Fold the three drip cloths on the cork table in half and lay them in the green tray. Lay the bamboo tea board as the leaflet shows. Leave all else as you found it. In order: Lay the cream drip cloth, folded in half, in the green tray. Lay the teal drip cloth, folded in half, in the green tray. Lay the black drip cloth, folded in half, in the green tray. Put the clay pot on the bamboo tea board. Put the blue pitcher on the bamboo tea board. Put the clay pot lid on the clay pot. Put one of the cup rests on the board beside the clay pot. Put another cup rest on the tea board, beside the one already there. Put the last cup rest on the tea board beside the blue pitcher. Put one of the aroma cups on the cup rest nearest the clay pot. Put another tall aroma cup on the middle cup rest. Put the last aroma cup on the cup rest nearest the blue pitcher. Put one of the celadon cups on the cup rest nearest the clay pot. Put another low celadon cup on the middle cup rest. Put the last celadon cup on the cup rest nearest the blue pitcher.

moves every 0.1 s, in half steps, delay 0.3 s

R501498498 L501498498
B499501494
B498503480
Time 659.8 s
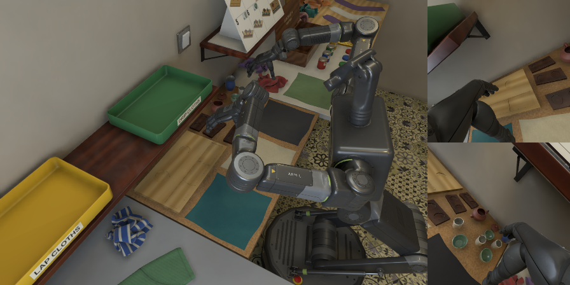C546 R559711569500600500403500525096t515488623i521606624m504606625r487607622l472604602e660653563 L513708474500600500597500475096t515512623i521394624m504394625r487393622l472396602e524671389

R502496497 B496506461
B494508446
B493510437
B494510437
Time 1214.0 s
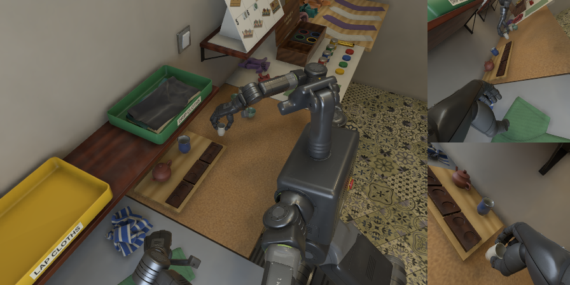C546 R510735503493600501401493514027t515528624i521569625m504571625r487565621l472567609e608690536 L466726356499599510508510401046t515484624i521423625m504422625r487422622l472420609e526674279

R466498432500508500500e415500484
R466498432500508500500e413500480
R466500432500508500500
R466500432500508500500
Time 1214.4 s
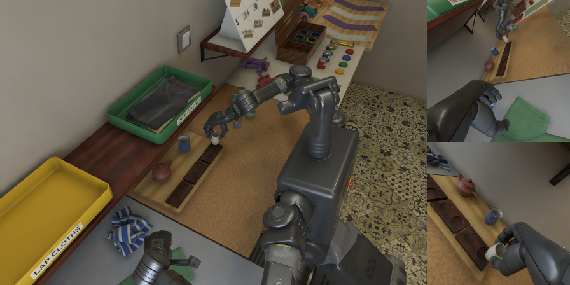C546 R503735489493600502402493520027t515528624i521569625m504571625r487565621l472567609e592692535 L466726356499599510508510401046t515484624i521423625m504422625r487422622l472420609e526674279

R463496432500506500500
R463498432500504500500
R465498434500504500500e422500457
R465498434499504502500e426498452
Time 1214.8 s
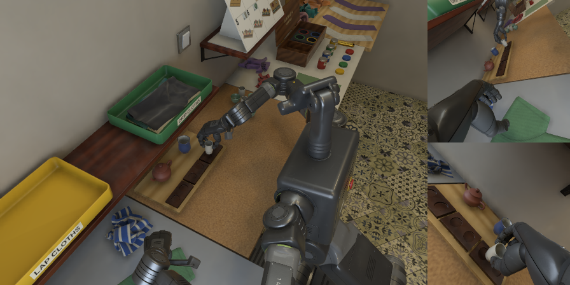C546 R496735476494600502404493525027t515528624i521569625m504571625r487565621l472567609e575692530 L466726356499599510508510401046t515484624i521423625m504422625r487422622l472420609e526674279

R465498434499504502500e430498450
R466500432e431500446
R464500431500504500500
R463498432
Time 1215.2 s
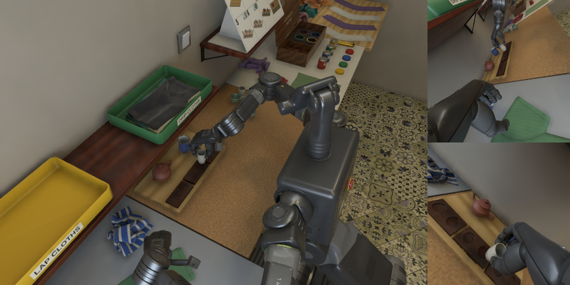C546 R488735463494600502404493528027t515528624i521569625m504571625r487565621l472567609e559693521 L466726356499599510508510401046t515484624i521423625m504422625r487422622l472420609e526673279

R465498434502504501500
R465498434500504503500
R465500434499504502500
R465500434e455496434
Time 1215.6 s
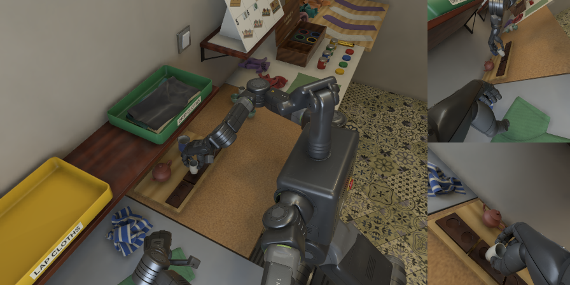C546 R481736449494600502405494531027t515528624i521569625m504571625r487565621l472567609e546693510 L466726356499599510508510401046t515484624i521423625m504422625r487422622l472420609e526674279

R465500434500504500500
R465500436
R469502442
R473506452
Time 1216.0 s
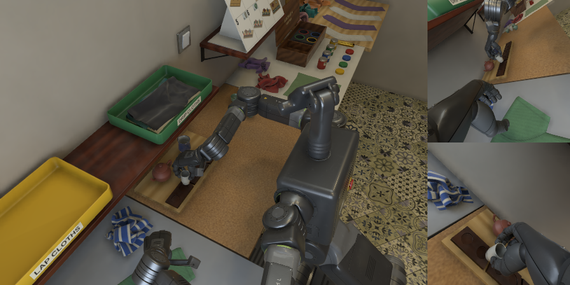C546 R473736436494600502406494533027t515528624i521569625m504571625r487565621l472567609e536694498 L466726356499599510508510401046t515484624i521423625m504422625r487422622l472420609e526673279

R479506464
R486504475
R494500485
hold
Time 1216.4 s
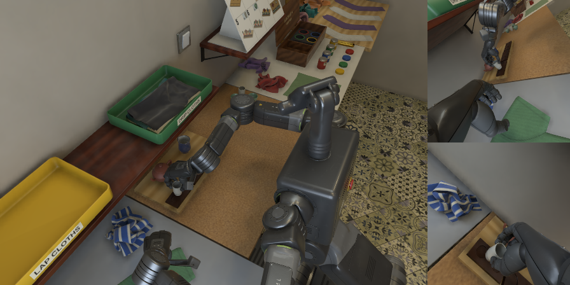C546 R467737424494600503406494534027t515528624i521569625m504571625r487565621l472567609e530694485 L466726356499599510508510401046t515484624i521423625m504422625r487422622l472420609e526673279

hold
hold
hold
hold
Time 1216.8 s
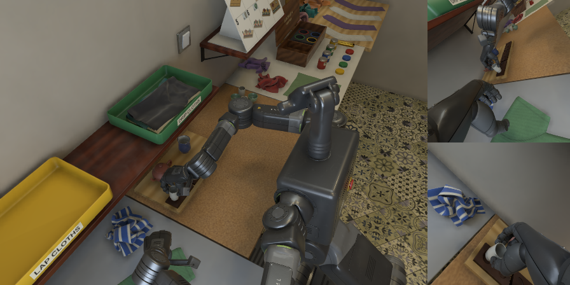C546 R464738421494600503406493534027t515528624i521569625m504571625r487565621l472567609e528694482 L466726356499599510508510401046t515484624i521423625m504422625r487422622l472420609e526673279

hold
R506496502
hold
hold
R502498501
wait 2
R503500500
R504502498
R504506498
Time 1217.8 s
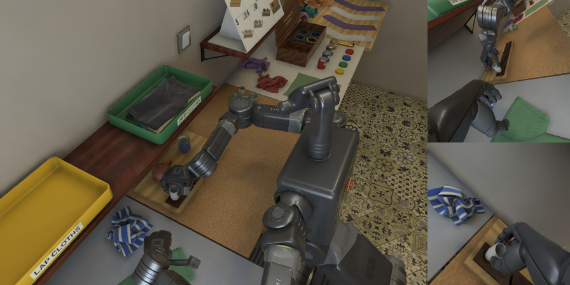C546 R465738421494600502406493534027t515528624i521569625m504571625r487565621l472567609e529694482 L466726356499599510508510401046t515484624i521423625m504422625r487422622l472420609e526673279

R503506500
R502506501e498498496
R502504501
R502504501
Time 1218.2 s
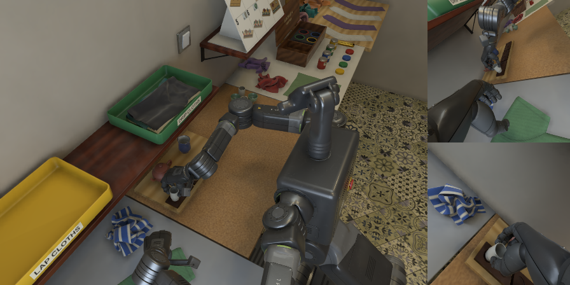C546 R465739420494600502406493534027t515528624i521569625m504571625r487565621l472567609e529695482 L466726356499599510508510401046t515484624i521423625m504422625r487422622l472420609e526673279

hold
hold
hold
hold
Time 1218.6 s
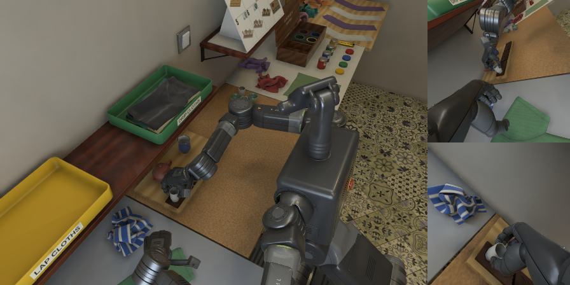C546 R465740420494600502406493534027t515528624i521569625m504571625r487565621l472567609e529695482 L466726356499599510508510401046t515484624i521423625m504422625r487422622l472420609e526673279

Rt500506499i500496499m500498499
Rt499500500i500499500m500499500
Rt500499500i500501500m500501500r500501500l500501500
Rt500499500i500502500m500502500r500502500l500502500
Ri500501500m500501500r500501500l500501500
Ri500501500m500501500r500502500l500502500
Rt500497500i500503500m500502500r500503500l500503500
Rm500501500
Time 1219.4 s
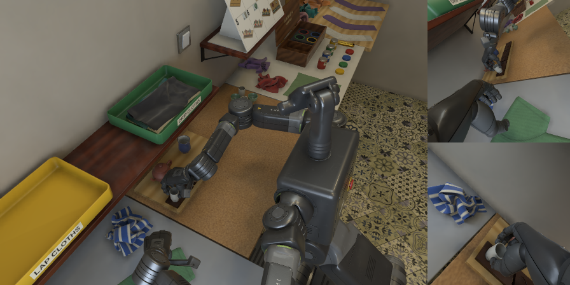C546 R465740420494600502406493534031t515526624i521570625m504573625r487566621l472568609e529695482 L466726356499599510508510401046t515484624i521423625m504422625r487422622l472420609e526673279

Ri500501500l500502500
Rt500497500m500499500r500505500l500505500
Rt500495500i500503500m500502500r500508500l500508500
Rt500495500i500503500
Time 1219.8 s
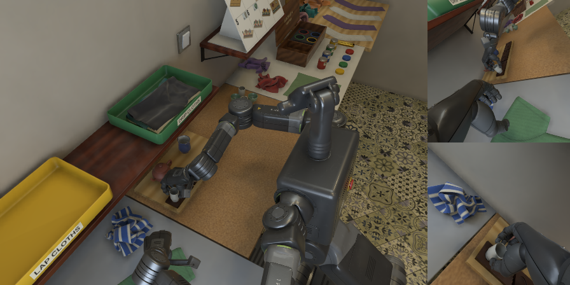C546 R465741420494600502406493534035t515524624i521573625m504574625r487569621l472571609e529695482 L466726356499599510508510401046t515484624i521423625m504422625r487422622l472420609e526673279

hold
hold
Rt500498500i500502500m500502500r500501500l500502500
Rr500501500
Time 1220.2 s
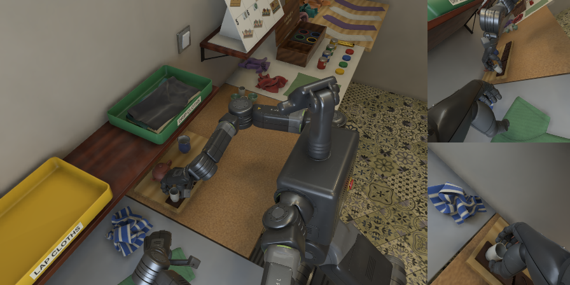C546 R465741420494600502406493534041t515519624i521575625m504575625r487576621l472578609e529695482 L466726356499599510508510401046t515484624i521423625m504422625r487422622l472420609e526673279

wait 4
R504478501r500501500
R505460504
R510456513
R518466526500498500500
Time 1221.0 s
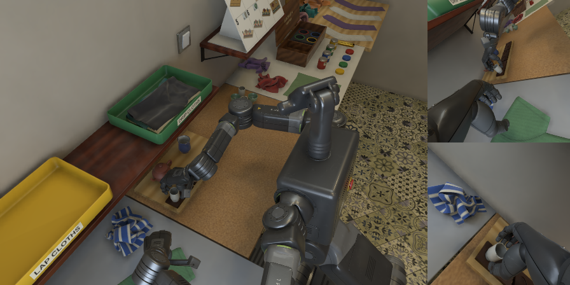C546 R465740420494600502406493534046t515516624i521578625m504578625r487578621l472581609e529695482 L466726356499599510508510401046t515484624i521423625m504422625r487422622l472420609e526673279

R534474548500496500500
R545482566500494500500e533490572
R553488580500494500500t500499500e545492584
R552494581500494500500e550496580
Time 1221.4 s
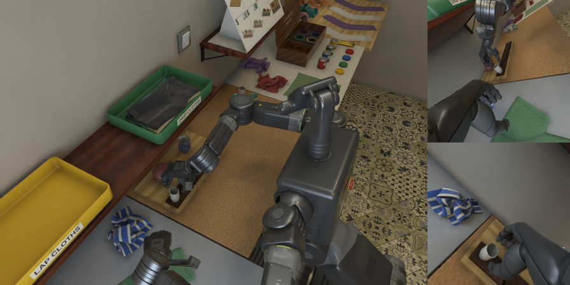C546 R467733424494600503406493534046t515516624i521578625m504578625r487579621l472581609e529692484 L466726356499599510508510401046t515484624i521423625m504422625r487422622l472420609e526673279

R548496576500492500500e552500574
R546498572501492498500e554502571
R543498570501492498500e556500565
R542498571503494500500e562500564
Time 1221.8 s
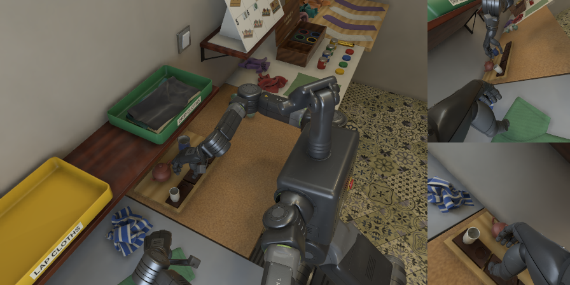C546 R476731438493600502405493530047t514516624i521578625m504578625r487579621l472581609e537691500 L466726356499599510508510401046t515484624i521423625m504422625r487422622l472420609e526673279

R543500572502492501500e567500560
R544500571502492501500
R543500570500492500500
R542502571501494498500
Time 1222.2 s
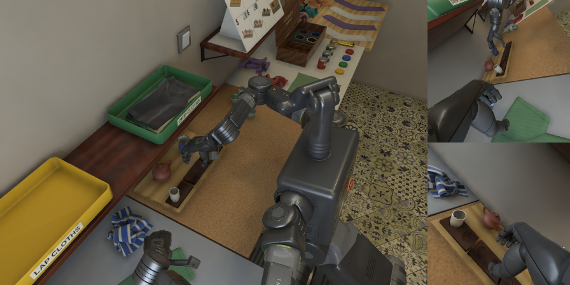C546 R485731452493600503403492525047t514516624i521578625m504578625r487579621l472581609e549691513 L466726356499599510508510401046t515484624i521423625m504422625r487422622l472420609e526673279

R542502571501494498500
R542500571502492501500e584494541
R542500571502492501500
R542500571502492501500
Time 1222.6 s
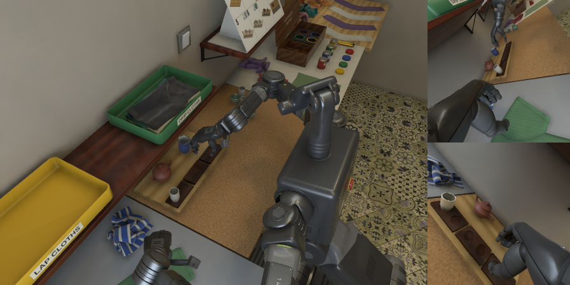C546 R493732466493600503402492520047t514516624i521578625m504578625r487579621l472581609e564692524 L466726356499599510508510401046t515484624i521423625m504422625r487422622l472420609e526673279

R543502570501492498500
R542502571501492498500
R542502571500494500500
R542500571502494501500
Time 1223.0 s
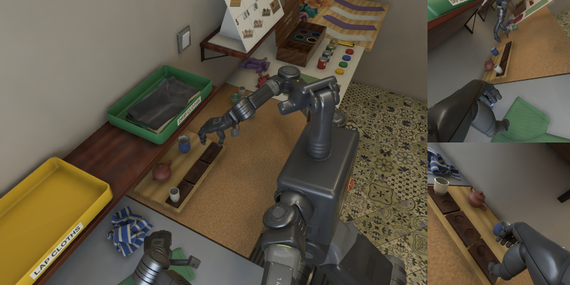C546 R500732480492600504401491514047t514516624i521578625m504578625r487579621l472581609e581691532 L466726356499599510508510401046t515484624i521423625m504422625r487422622l472420609e526674279

R540500573502492501500
R539502572502490501500e587488500
R539502574502490501500
R539502572502490501500
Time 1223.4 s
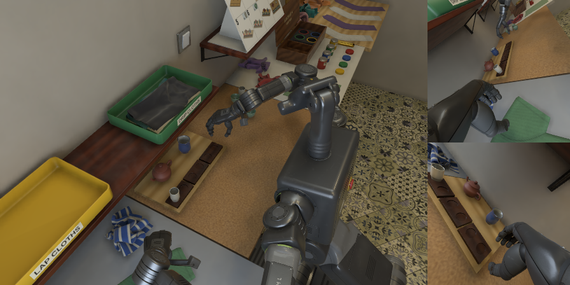C546 R508733494492600505401491509047t514516624i521578625m504578625r487579621l472581609e599691535 L466726356499599510508510401046t515484624i521423625m504422625r487422622l472420609e526674279

R538504573503490500500
R536504572502488501500
R536502575502488501500
R536504575502490501500
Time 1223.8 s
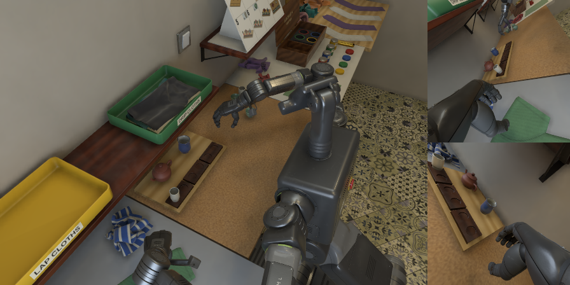C546 R516734508491599505400491502047t514516624i521578625m504578625r487579621l472581609e616689535 L466726356499599510508510401046t515484624i521423625m504422625r487422622l472420609e526673279

R535504574503490500500
R533504572503490500500
R534504575502490501500
R533504572502490501500
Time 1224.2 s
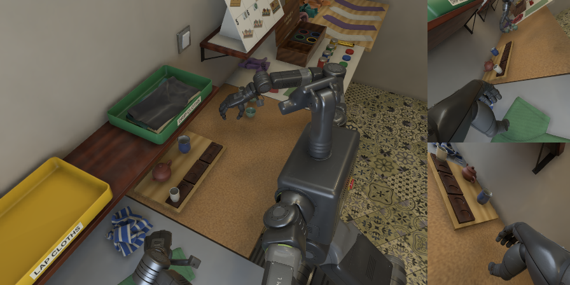C546 R523735523490599506401490495047t514516624i521578625m504578625r487579621l472581609e628688532 L466726356499599510508510401046t515484624i521423625m504422625r487422622l472420609e526673279

R534504575503488500500
R532504574504488501500
R534506575503490500500
R534506575502490501500
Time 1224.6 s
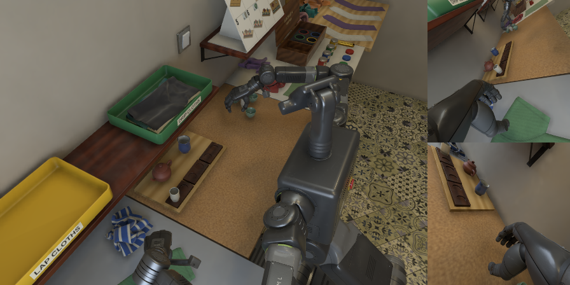C546 R529735537489599506401490488047t514516624i521578625m504578625r487579621l472581609e635687530 L466726356499599510508510401046t515484624i521423625m504422625r487422622l472420609e526673279

R532504574502490501500
R530504573503490500500
R526504565503492500500
R521504556503494500500
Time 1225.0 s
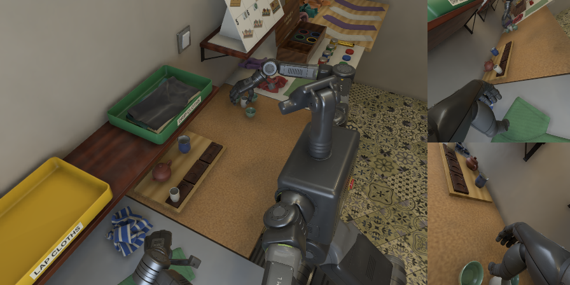C546 R536737552488599507403489480047t514516624i521578625m504578625r487579621l472581609e637687529 L466726356499599510508510401046t515484624i521423625m504422625r487422622l472420609e526673279

R516504542502496501500
R513502530
R507500518500498500500
hold
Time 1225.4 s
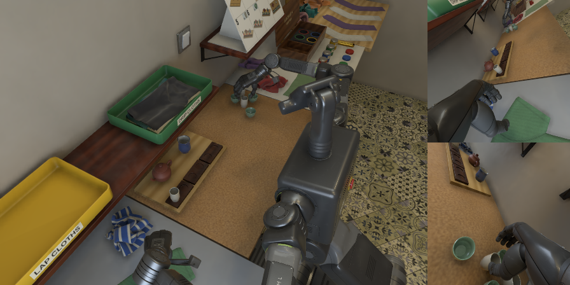C546 R541738564487599507404490475047t514516624i521578625m504578625r487579621l472581609e635688530 L466726356499599510508510401046t515484624i521423625m504422625r487422622l472420609e526673279

hold
hold
hold
hold
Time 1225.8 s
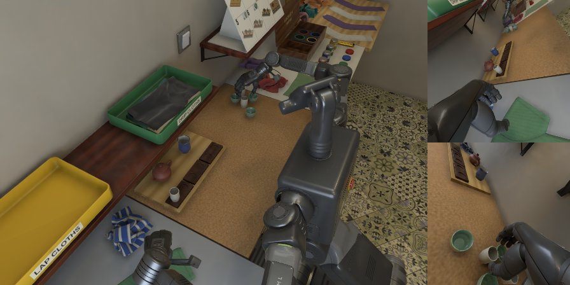C546 R542738567487599507404489474047t514516624i521578625m504578625r487579621l472581609e634688530 L466726356499599510508510401046t515484624i521423625m504422625r487422622l472420609e526673279

hold
hold
R498500499
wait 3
R500502500
R500506500
R500512500
R501518498t501501500i500499500r500499500l501499500
R501520498
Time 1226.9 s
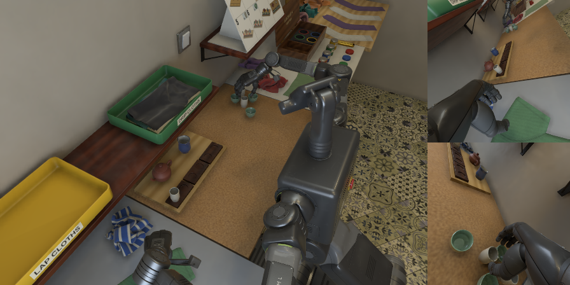C546 R542739567487599507404489474047t514516624i521578625m504578625r487579621l472581609e634688531 L466726356499599510508510401046t515484624i521423625m504422625r487422622l472420609e526673279

R501520498
R500516500
R500514500
R500510500m500499500
